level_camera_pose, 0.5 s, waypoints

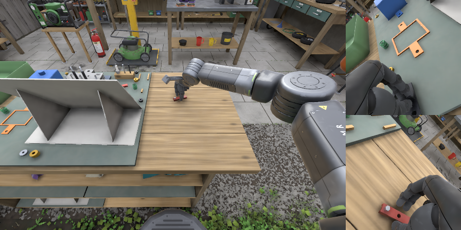R 37 472 550, 0 100 0, -26 0 97, 25, tips 15 27 125, 23 67 126, 7 66 125, -10 40 66, -21 39 60. L -734 454 234, 0 100 0, 3 0 -100, 0, tips 15 -39 124, 23 -52 126, 7 -54 125, -10 -43 56, -22 -42 51. Base. Head 0 45. Camera 492, 0 75 66, 100 0 0
R509618388500600500474500597025t500500500i500500500m500500500r500500500l500500500 L316614309500600500503500400000t500500500i500500500m500500500r500500500l500500500 B500500500 E500500

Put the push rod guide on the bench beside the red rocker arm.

R515602383500600500474500597025 L316594308500600500503500400000t503479491i497512495m498509495r500499500l501501501
